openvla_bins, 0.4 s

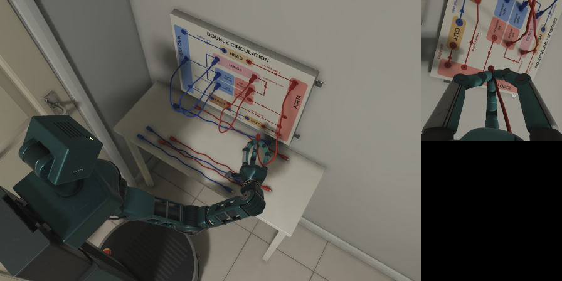R 167 14 1176, 19 -90 39, 9 -38 -92, 4, tips 0 -8 151, 10 6 152, -9 5 151. Base. Camera 1262, -2 -50 -87

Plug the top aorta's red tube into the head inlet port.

110 113 86 158 94 174 0 128 128 128 128 128 128 127 128 129 128 128 128
